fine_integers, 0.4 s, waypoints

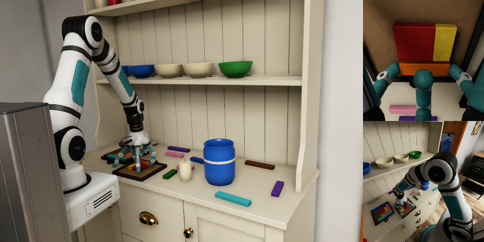R 538 84 29, 5 -1 -100, 87 49 4, 109, tips 0 -119 127, 111 -37 130, 27 39 148, 13 -17 93, -42 -13 149. Base. Camera -454 -653 489, 86 46 -23, 45 -89 -6
53821,8413,2910,15542,26720,274,10945,0,-11889,12688,11125,-3671,12954,2740,3929,14838,1269,-1722,9338,-4237,-1340,14861,0,0,0

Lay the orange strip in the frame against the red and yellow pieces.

53552,8500,2510,15646,26649,289,10645,0,-11910,12766,11105,-3750,12960,2387,3621,14731,1276,-1725,9310,-3903,-1128,14743,-20,-87,0
